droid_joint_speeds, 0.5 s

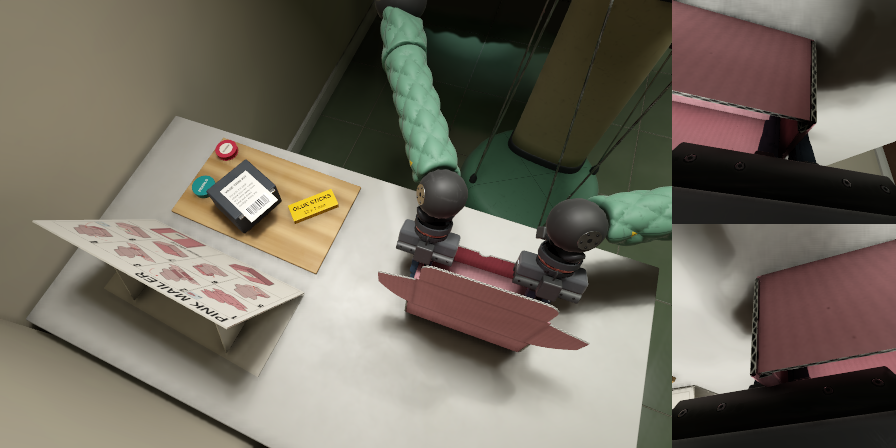R joints 25 25 -45 89 20 -66 33, 810 -128 823, 46 9 -88, -17 99 1, 9. L joints 29 25 -57 94 11 -76 65, 774 87 842, 49 9 -86, -17 98 0, 11. Torso joints 930. Base. Camera 1110 -48 1671, -34 -31 -89, -54 84 -9

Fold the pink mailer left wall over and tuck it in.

[0.00, 0.00, 0.00, -0.01, 0.00, 0.00, 0.00, 1.00, -0.01, -0.02, -0.03, -0.08, -0.02, 0.07, 0.02, 0.93, 0.000, 0.000, 0.000, 0.000]
